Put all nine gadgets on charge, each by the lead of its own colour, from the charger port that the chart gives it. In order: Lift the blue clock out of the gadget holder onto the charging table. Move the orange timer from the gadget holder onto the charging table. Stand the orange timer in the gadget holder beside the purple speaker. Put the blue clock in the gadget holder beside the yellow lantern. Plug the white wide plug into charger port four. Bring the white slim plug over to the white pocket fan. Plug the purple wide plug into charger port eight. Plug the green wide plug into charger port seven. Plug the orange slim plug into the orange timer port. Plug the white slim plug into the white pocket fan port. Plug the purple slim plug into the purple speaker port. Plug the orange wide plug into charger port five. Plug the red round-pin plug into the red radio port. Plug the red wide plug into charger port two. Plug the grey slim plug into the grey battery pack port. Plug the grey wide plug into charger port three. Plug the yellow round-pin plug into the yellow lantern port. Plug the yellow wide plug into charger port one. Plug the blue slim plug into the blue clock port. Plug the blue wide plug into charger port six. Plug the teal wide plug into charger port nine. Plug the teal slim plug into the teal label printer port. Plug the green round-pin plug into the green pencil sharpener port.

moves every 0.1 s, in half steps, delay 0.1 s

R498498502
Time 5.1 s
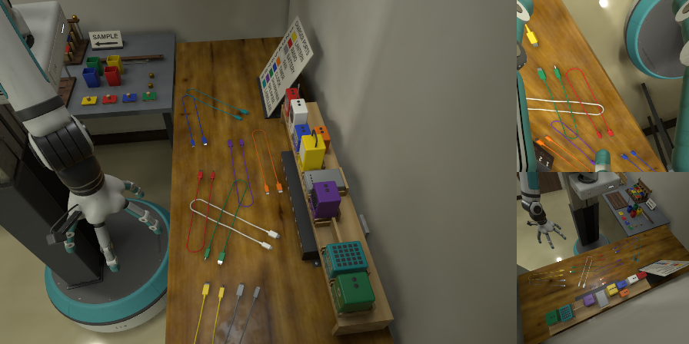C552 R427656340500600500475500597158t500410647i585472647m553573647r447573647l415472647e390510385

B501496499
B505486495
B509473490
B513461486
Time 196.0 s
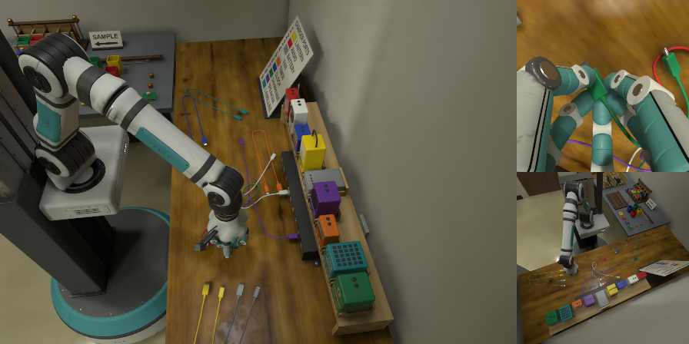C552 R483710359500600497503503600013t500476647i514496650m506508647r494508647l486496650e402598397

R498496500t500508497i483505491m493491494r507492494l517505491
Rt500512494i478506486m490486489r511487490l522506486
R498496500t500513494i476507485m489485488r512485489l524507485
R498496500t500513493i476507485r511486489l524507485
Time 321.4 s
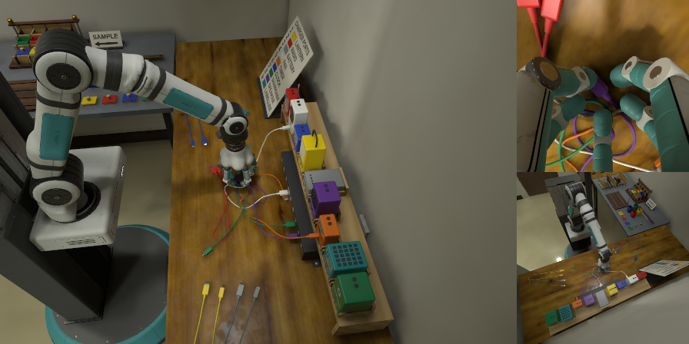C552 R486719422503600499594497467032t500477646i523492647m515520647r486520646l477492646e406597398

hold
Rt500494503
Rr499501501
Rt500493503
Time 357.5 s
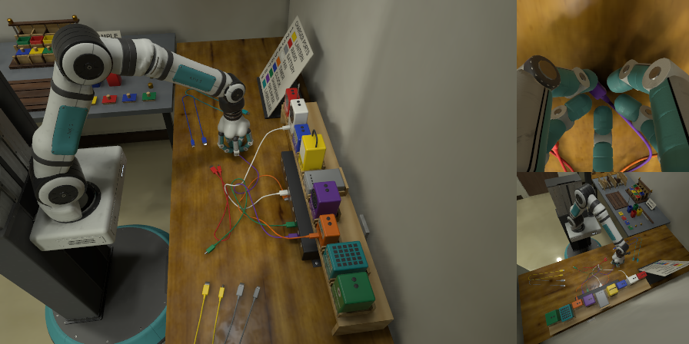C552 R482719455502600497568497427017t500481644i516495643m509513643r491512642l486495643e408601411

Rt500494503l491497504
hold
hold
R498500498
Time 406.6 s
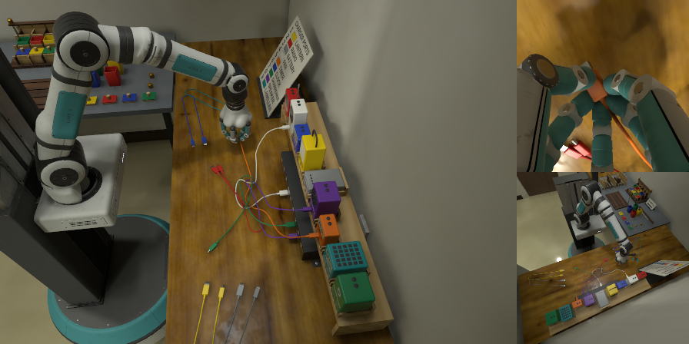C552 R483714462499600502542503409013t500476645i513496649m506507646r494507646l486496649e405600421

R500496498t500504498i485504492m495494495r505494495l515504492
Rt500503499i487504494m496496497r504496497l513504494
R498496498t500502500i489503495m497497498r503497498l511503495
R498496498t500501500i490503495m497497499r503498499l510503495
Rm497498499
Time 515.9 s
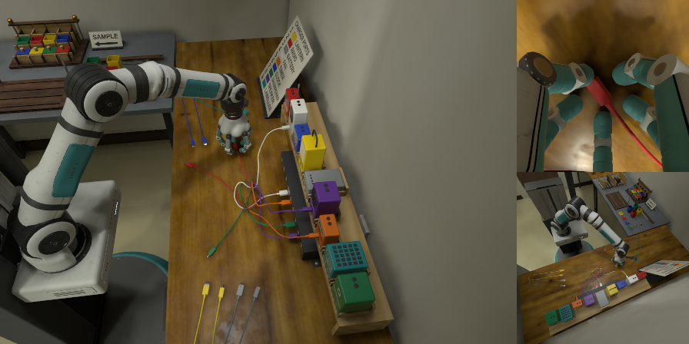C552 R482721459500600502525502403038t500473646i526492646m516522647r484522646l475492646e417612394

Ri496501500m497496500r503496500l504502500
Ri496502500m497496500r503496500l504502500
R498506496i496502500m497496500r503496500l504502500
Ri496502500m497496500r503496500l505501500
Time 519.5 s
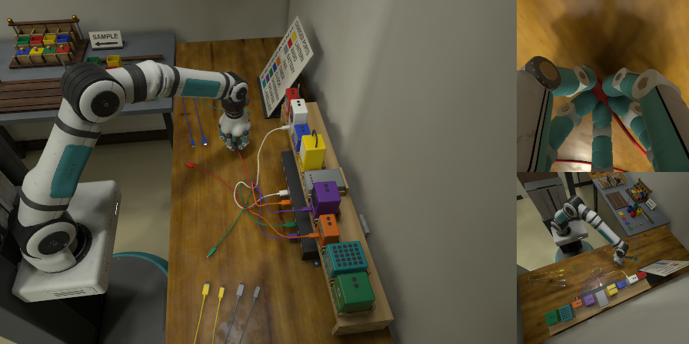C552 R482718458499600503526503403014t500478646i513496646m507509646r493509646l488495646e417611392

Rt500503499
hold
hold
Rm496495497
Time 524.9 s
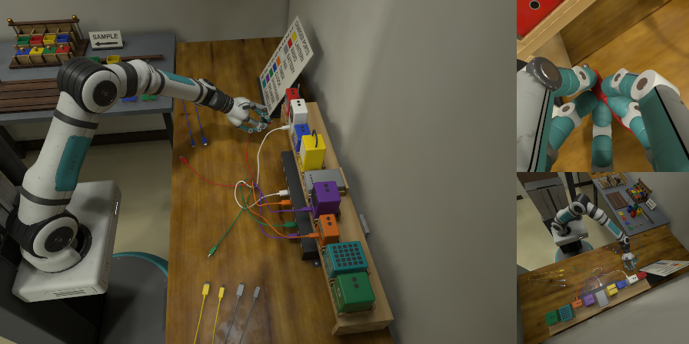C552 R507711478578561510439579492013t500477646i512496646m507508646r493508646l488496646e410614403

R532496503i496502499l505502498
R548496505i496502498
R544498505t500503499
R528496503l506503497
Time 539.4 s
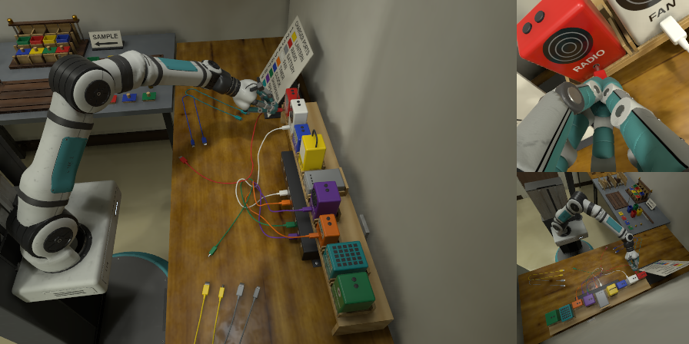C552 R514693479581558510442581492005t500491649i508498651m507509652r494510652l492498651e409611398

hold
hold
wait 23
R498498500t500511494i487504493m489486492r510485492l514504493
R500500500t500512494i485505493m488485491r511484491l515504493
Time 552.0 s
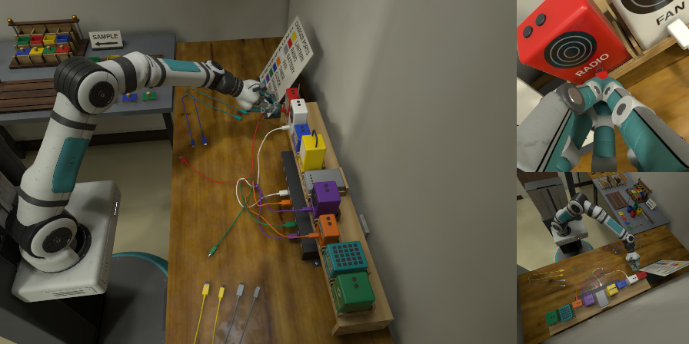C552 R516694479583555511445583493005t500491649i508498651m507509652r495510652l493499651e410612400

R504506498503500480500
R504508498503500480500
R504508498503500480500
R504506498502500482500
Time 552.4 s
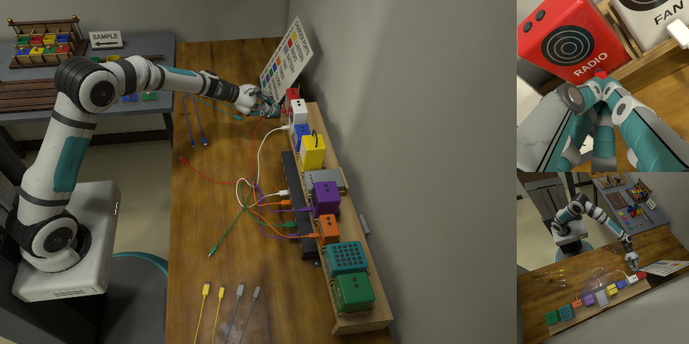C552 R516696479589545511456589494005t500491649i508498651m507509652r495510652l493499651e410613401

R506504498502500484500
R508500498
R510498498
R510496498
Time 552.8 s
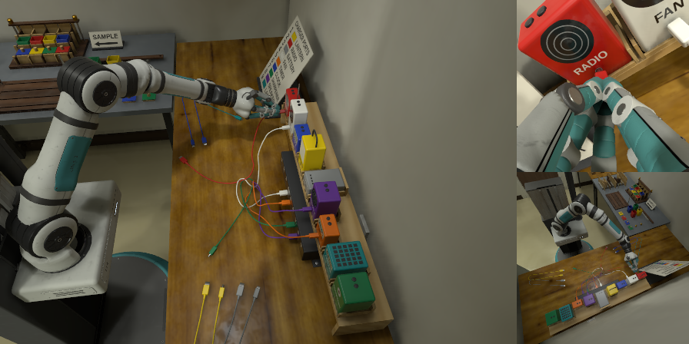C552 R516696479591539512461592495005t500491649i508498651m507509652r495510652l493499651e410614402

hold
hold
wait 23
R510496500
hold
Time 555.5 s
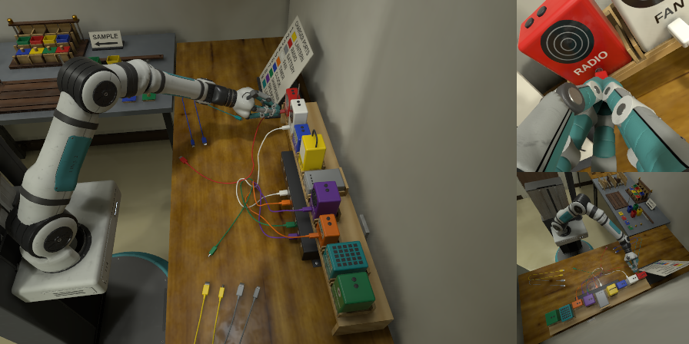C552 R516696480591539512461592495005t500491649i508498651m507509652r495510652l493499651e410615403

R512496498
R514496496
R512498496
R510498498
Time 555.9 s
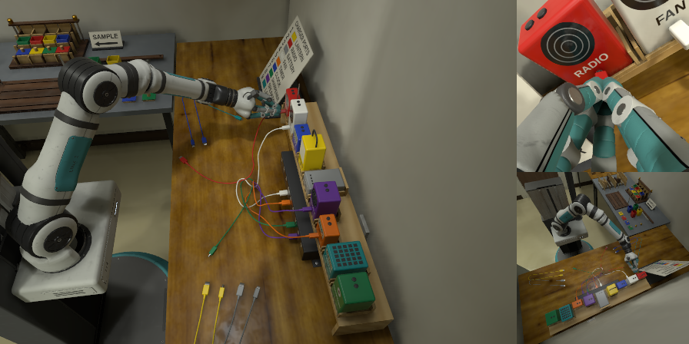C552 R516696480591539512461592495005t500491650i508498651m507509652r495510652l493498651e411615403

R510498498
R512496498
hold
hold
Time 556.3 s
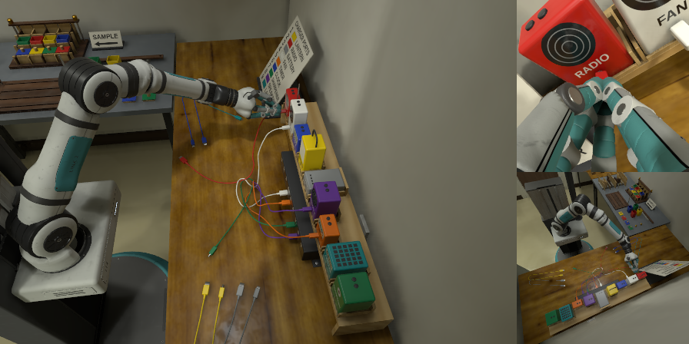C552 R517696480591539512461592495005t500491650i508498651m507509652r495510652l493498651e411615403

hold
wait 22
R514498498
hold
R516496498
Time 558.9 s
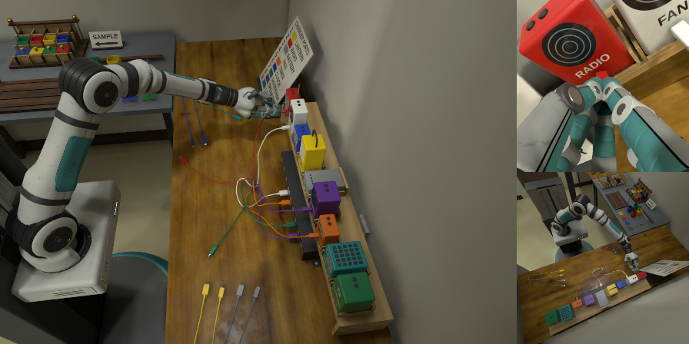C552 R517696480591539512461592495005t500491650i508498651m507509652r495510652l493498651e411615403

hold
hold
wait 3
R506498496
R500498496
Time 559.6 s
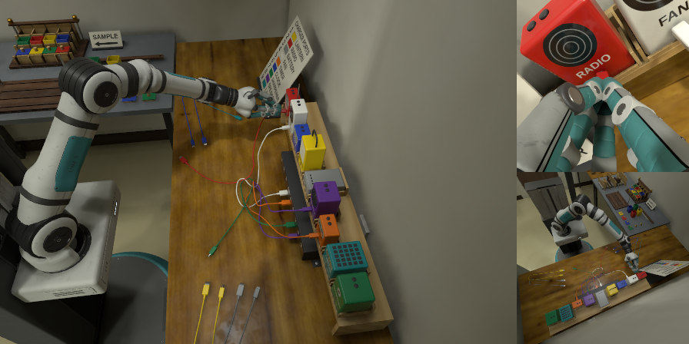C552 R516696480591539512461592495005t500491650i508498651m507509652r495510652l493498651e411615403

R498500496
R496498496
R496498496
R496498496
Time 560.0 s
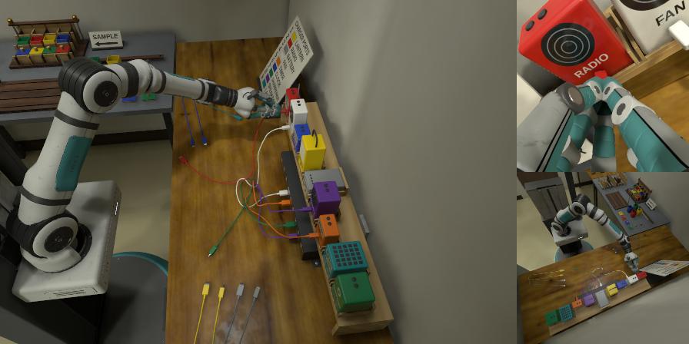C552 R516696479591539512462592495004t500491650i508498651m507508652r495509652l492498651e410614402

hold
R496496498
hold
hold
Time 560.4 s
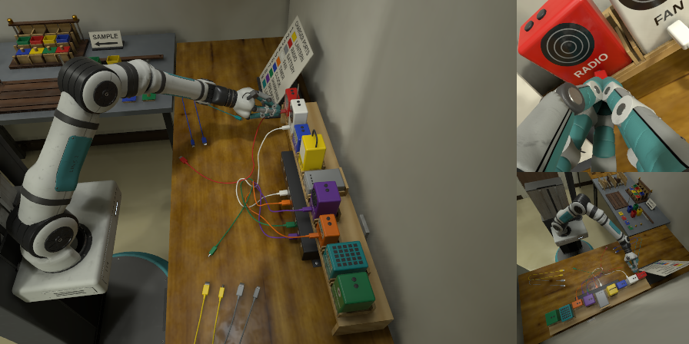C552 R516696479592539512462592495004t500491650i508498651m507508652r495509652l493498651e410614402

hold
hold
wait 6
R500496498
R502496498
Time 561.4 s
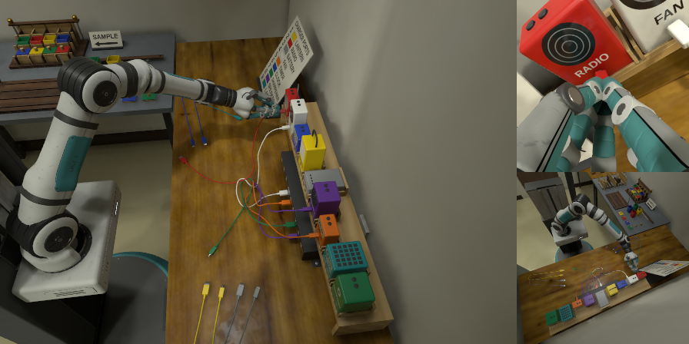C552 R516696479591539512462592495004t500491650i508498651m507508652r495509652l493498651e410614402

Rt500506495i491503495m492491494r506490494l508502495
Rt500493499i503499497m500501496r498500496l496498497
Rt500490497i514495498m506509496r493508496l486494498
Rt500488499i512496496m508513497r490512497l487495496
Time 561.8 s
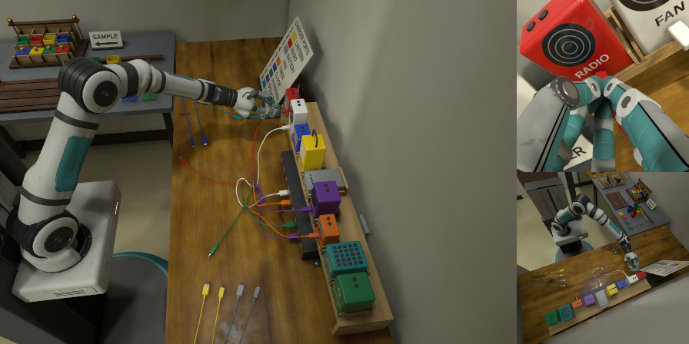C552 R516696479592539512462592495012t500485648i511496649m509510650r492511650l489496649e410614402

Rt500493499m506511495r493509495l490497498
Rm503506497r497505498
R500498498m500500499r500500499
R500498498t500499500i502500500m500499501l498500500
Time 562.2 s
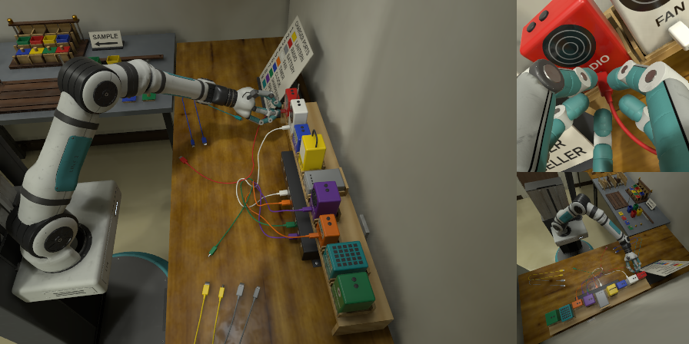C552 R516696479592538512462592495030t500479647i520493647m514519646r486519646l479493647e410614402

Rt500497500i503499500m500500501r500500501l498499500
R498496498
Rr499501500
hold
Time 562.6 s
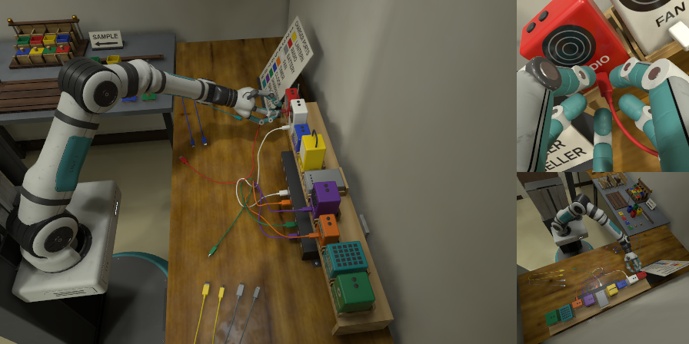C552 R516696479592539512462592495032t500476647i523492647m514519647r486519647l477492647e410614402

hold
R498488498500500504500t500499500i501500500m501501500l499500500
R498478498500502512500r499501500l498500500
R496466496497502520500t500498500i502500500m501502500
R492460496497500524500t500499500i501500500m501501500r499501500
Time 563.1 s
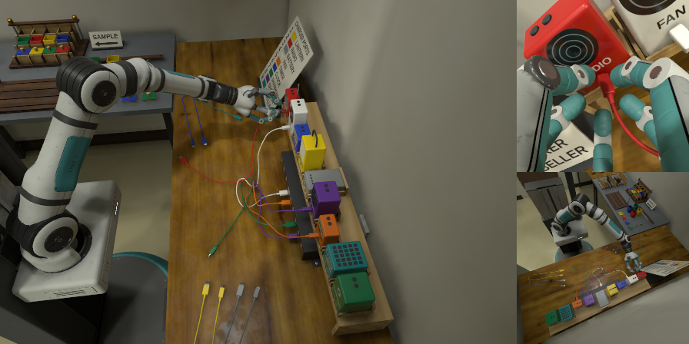C552 R516693479589544511456590495034t500475647i524492647m514520647r485520647l476492647e409612400

R486450496497500528500t500497500i503499500m502502500r498503500l497499500
R484446498497500530500
R488462500497498520500r499502500
hold
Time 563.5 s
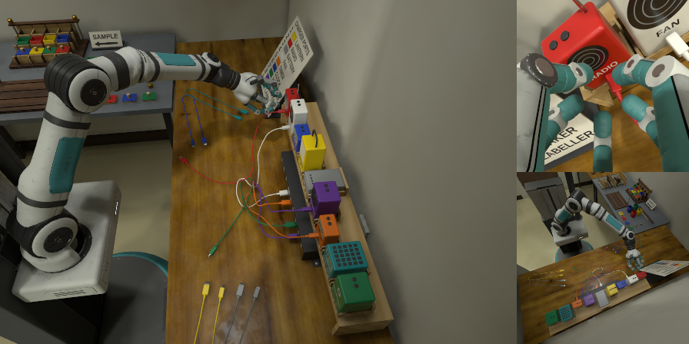C552 R513684479579561510440579493039t500472647i526492647m516522647r484522647l474492647e407608396

R498498498
hold
R494496496t500499500i501500500m501502500r499501500l499499500
R474498491498494498500t500495500i505498500m503504500r497504500l496498500
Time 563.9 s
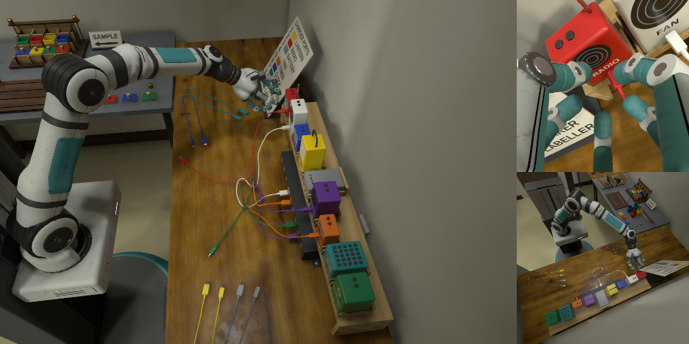C552 R513683479578562510438578492040t500472647i527491647m516522647r484523647l473492647e407608396

R450498485494486494500t500494500m503505500r497505500l495498500
R429498478490466488500t500496500m503504500
R419500474484448484500i502499500
R421502468482440486500
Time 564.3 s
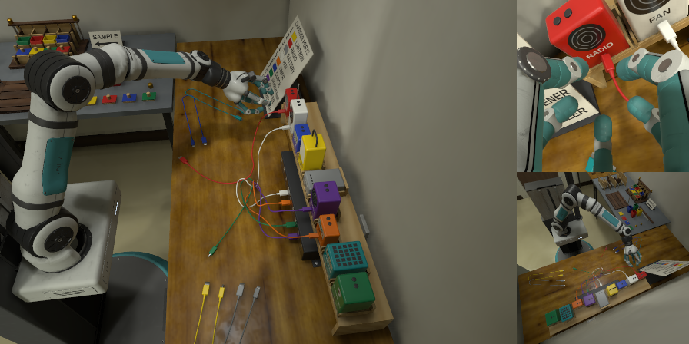C552 R501683476579558521447581477051t500466647i531490647m520527647r481527647l469490647e398599386

R427506466482440490500i501500500
R433510464480438493500
R437510462478438495500
R439510460476440497500
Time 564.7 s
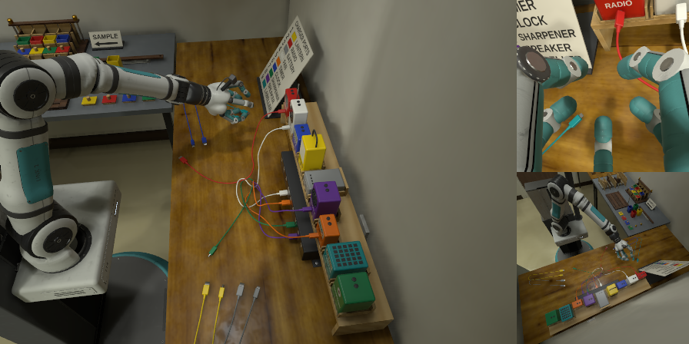C552 R483685469565558550476578442052t500466647i532489647m520528647r480528647l468489647e390593371

R443512461474442499500
R451510465478446499500
R459510469482452498500
R463508473484454498500
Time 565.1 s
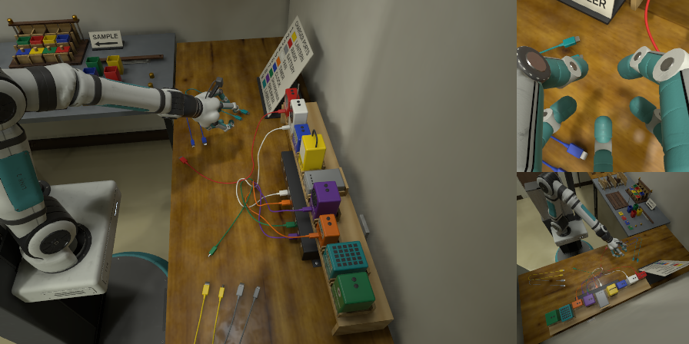C552 R471688462543566561504566425052t500466647i532489647m520528647r480528647l468489647e385590362

R461506473480452499500
R457510469474448499500
R455510467466448499500
R453510469460448499500
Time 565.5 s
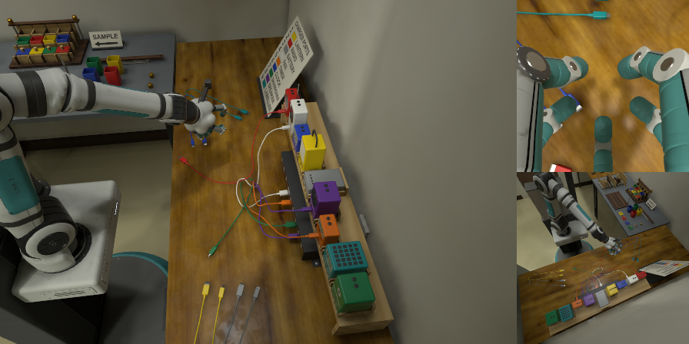C552 R462691456523576561531554422052t500466647i532489647m520528647r480528647l468489647e383590359

R453510471456450497500
R453512471454454497500
R453512473452456495500
R455518475450456495500
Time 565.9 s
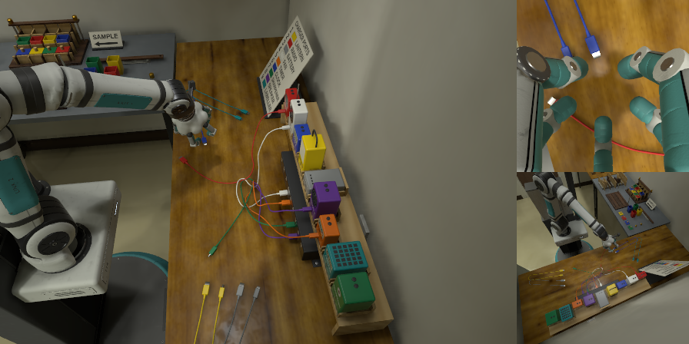C552 R451694449507592538560527425052t500466647i532489647m520528647r480528647l468489647e383590361

R457528477448458493500
R460538481450464493500
R468540487462474495500
R478538491476484497500
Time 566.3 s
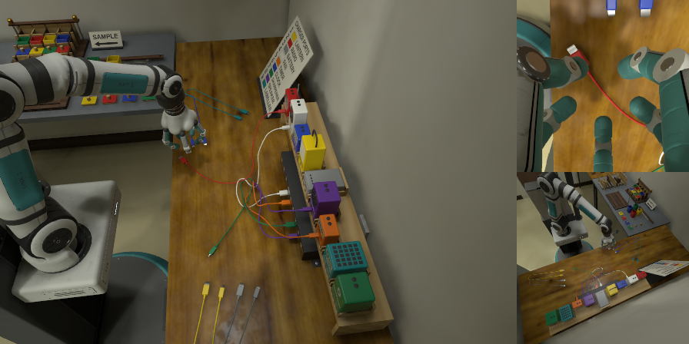C552 R442702443505600504581498441052t500466647i532489647m520528647r480528647l468489647e386592368

R488522494488492500500
hold
hold
hold
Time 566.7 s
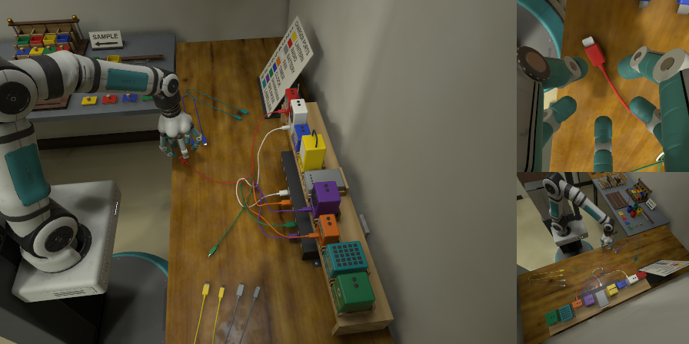C552 R440706442506600496584493446052t500466647i532489647m520528647r480528647l468489647e387592371

hold
hold
R500500500
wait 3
R500528496508522508500t500503500i497501500m498497500r501497500l502501500
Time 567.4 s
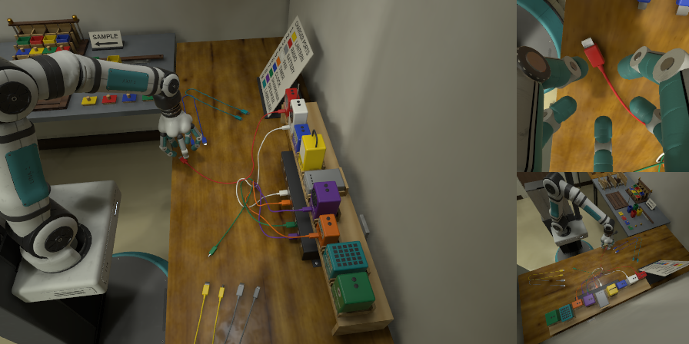C552 R440706442506600496584493446052t500466647i532489647m520528647r480528647l468489647e388592371

R502556492516540516500t500506498i492503497m495493497r505493497l508503497
R502552492512530514500t500502500i498500500m499499500r500499500l502501500
R500532496i500500501m500500501r500500501
R498522496500502500500i502499501m501502501
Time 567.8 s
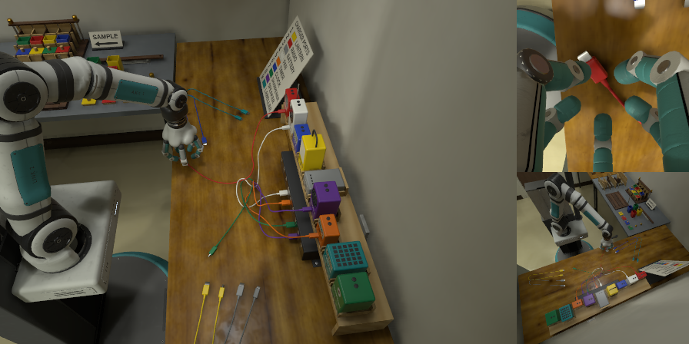C552 R440715442497600503572504431044t500470646i528491646m518524646r482524646l472491646e392594374

R498520496
R498514498
R498510500
R498508498
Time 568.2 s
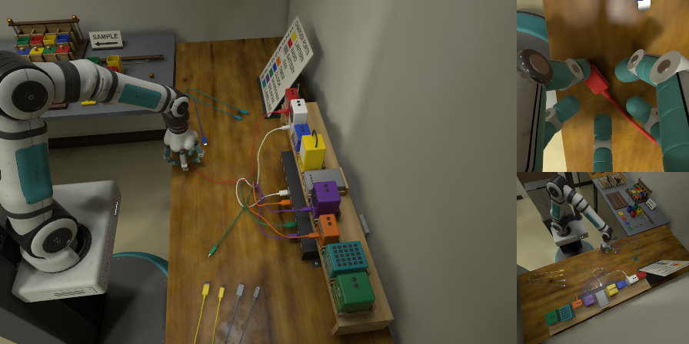C552 R440719442497600503572504430046t500469647i529490646m518525646r482525647l471491647e393594376

R500508498
R500508498
R500506498
hold
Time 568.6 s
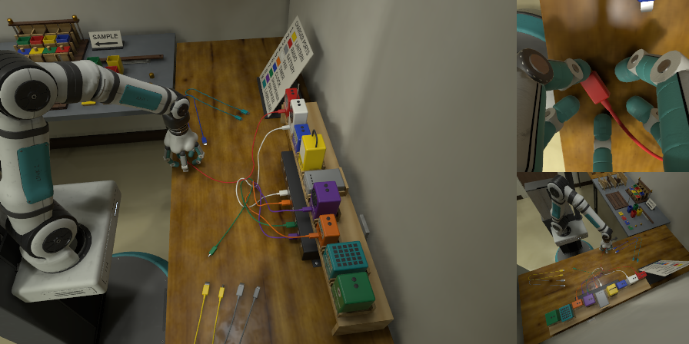C552 R440721442497600502572504430046t500469647i529490646m518525646r482525647l471491647e394595376

R500506500
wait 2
Rt500501500i499501500m500499500r501499500l502501500
Ri496502500m498496500r503496500l505502500
hold
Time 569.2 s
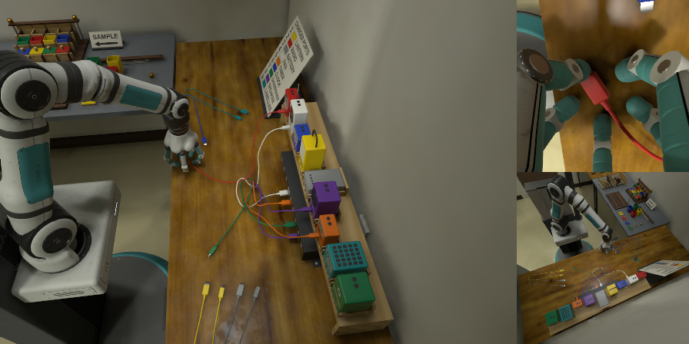C552 R440721442497600502572503430045t500469647i528491647m518524646r482525646l472491647e394595377

Ri495501500m498497500l505502500
Ri495501500m497497500r503497500l505501500
Ri495501500m498497500r503497500l505501500
Ri495502500m498497501r503497501l506502500
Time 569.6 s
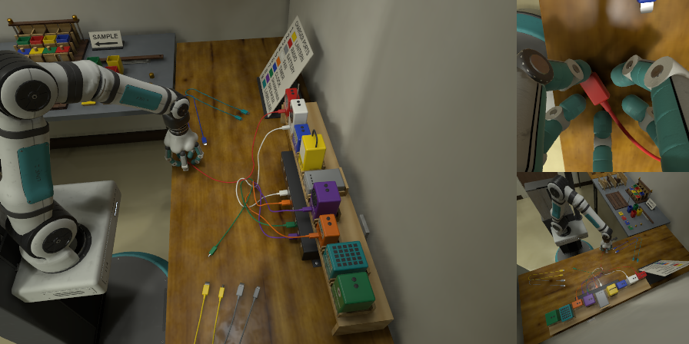C552 R440721442497600502572504430037t500469647i522493647m515520646r486520646l479493647e394595377

Ri495502500m498497501r502497501l506502500
Ri495502500m498496500r502496500l506502499
Ri495502500m497496500r503496500l506502500
R498506498i495502500m497496500r503496500l506502500
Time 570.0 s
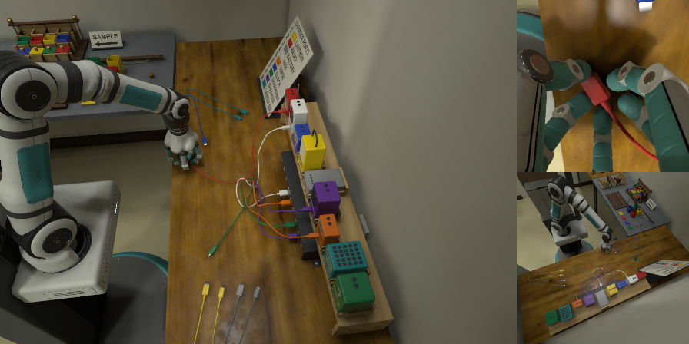C552 R440721442498600503572504430032t500470647i517495647m512517646r488517646l484495647e394595376

Ri495502500m497496500r503496500l500500499
Rt500499500i494502500m497496500r503496500l499499499
Ri499500499m497496500r503496500
Rm497496500r503496500
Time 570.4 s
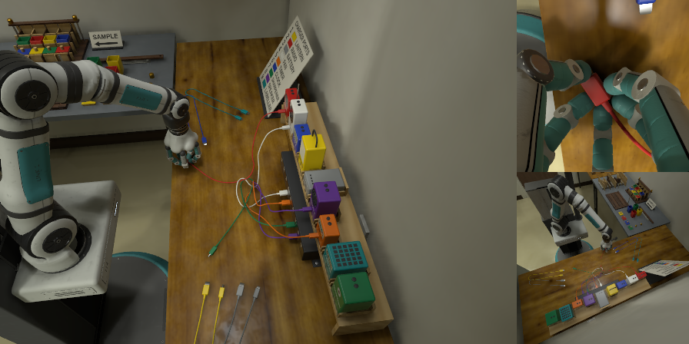C552 R440721442498600503572504430025t500469646i513496647m509512647r491512647l483495647e394595376

Rm497496500r503496500
Rm497496500r503496500
Rm500501500r503495500
Rt500503499i497501499m498498498r502498498l503501499
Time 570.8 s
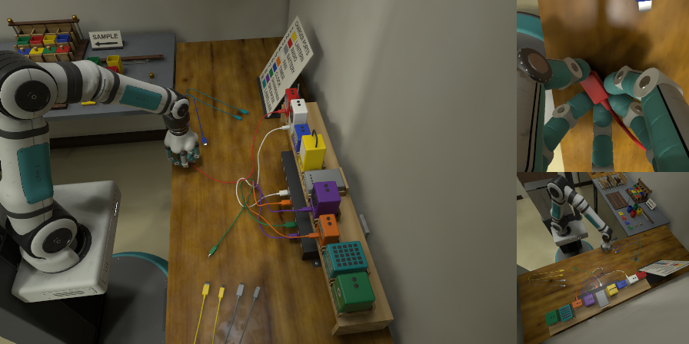C552 R440721442498600503572503430021t500468647i515495647m508509647r493509647l484495647e394595376

hold
hold
hold
hold
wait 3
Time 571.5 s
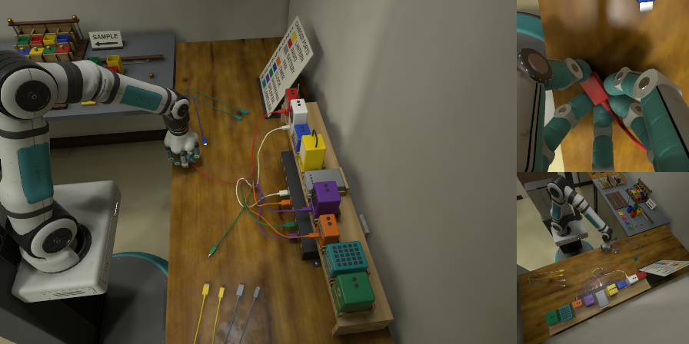C552 R440721442497600503572504430021t500469646i514496647m507510646r493510646l485495646e394595376

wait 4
R498500498i496501498m498497498r502497498l503501498
R498496498t500503499m497497498
R500492498
R500490496r503497498
R502490496
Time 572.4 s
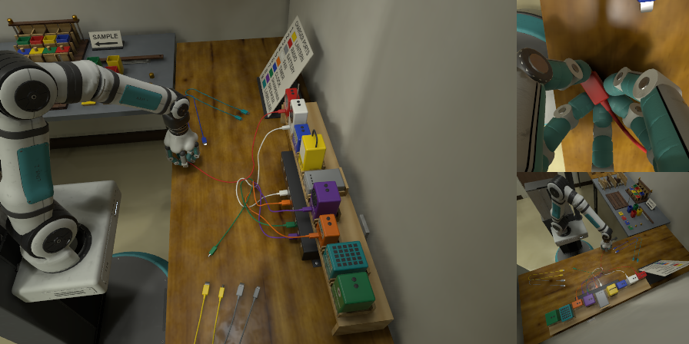C552 R440720442497600503572504430020t500470646i514496646m507509646r493509646l485496646e393594376

R504490494
R506490492
R506490490
R504492494
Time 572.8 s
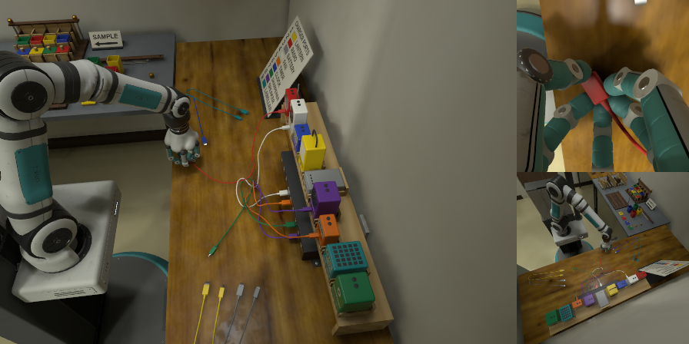C552 R441718440497600503572504430020t500470646i514496646m507509646r493509646l485496646e393594374

hold
hold
hold
R502498496t500505498i493502496m496494496r504494496l506502497
R504496492i492502496r505494496l507502497
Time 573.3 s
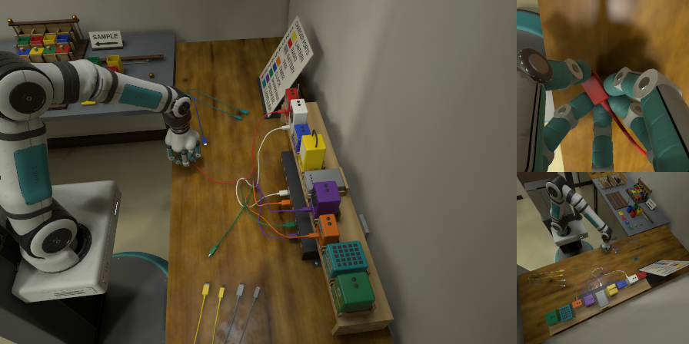C552 R442718440497600503572504430019t500470646i514496646m507509646r493509646l485496646e393594374

R506496490m495494496
R506496490r505494496
hold
Rm496495497
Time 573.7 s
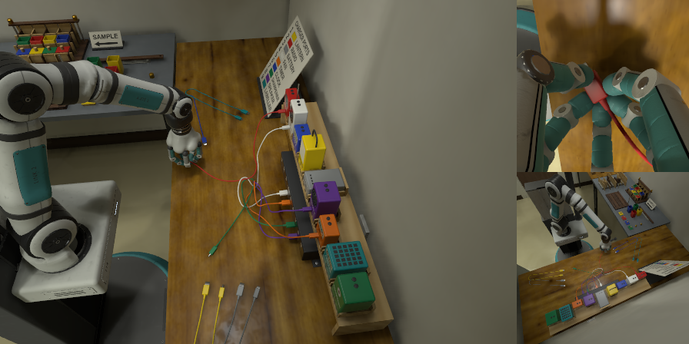C552 R443717439497600503572504430015t500473645i513495646m506508645r493508646l485495646e393594373

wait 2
R500498498t500500501i494502497m497497498r504497498l505502497
Rt500499501i496502498r503498499l504502498
Rm498498499l503502498
Rr502498499l503501499
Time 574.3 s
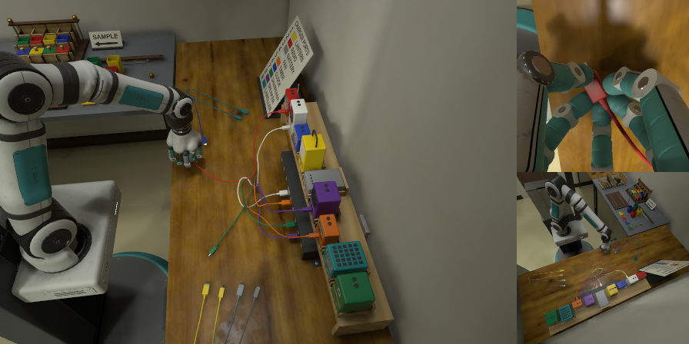C552 R443717439497600503572504430016t500473645i514495647m506508646r493508646l485495646e393594373

Ri497502499r502499499
Rt500499501i497501499m498499499l503501499
hold
hold
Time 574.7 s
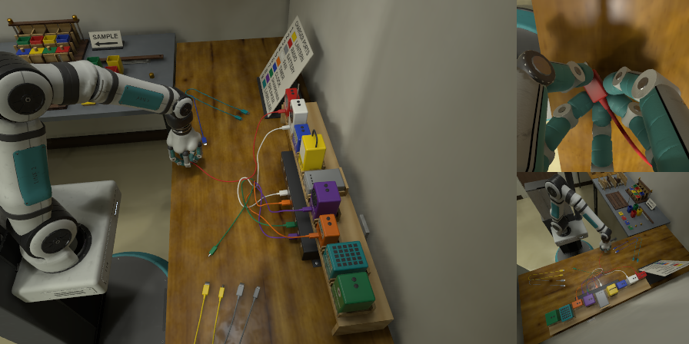C552 R443717439497600503572504430017t500472646i514495647m506508646r493508646l485495647e393594373

R500496498t500503499i493503496m496495497r505495497l507503497
Rt500506498i489504494m494492495r507492495l511504495
Ri488504494m493492495r507492494l511504494
R498498498m493492495r507492494l511504494
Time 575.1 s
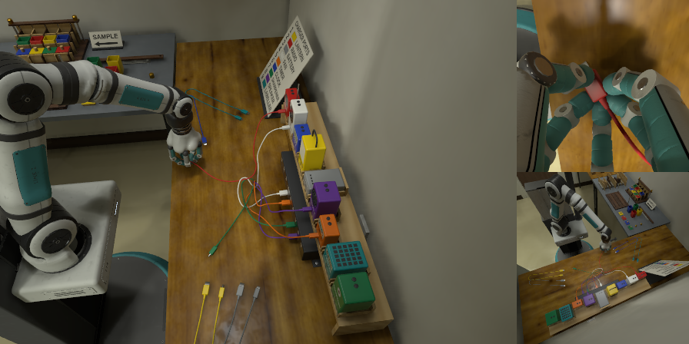C552 R443717438497600503572504430013t500475645i513495647m506507646r494507646l486495647e393594373

Rt500504499
Rl511504494
Rt500504498
Ri488504493m493492494r507492494l512504494
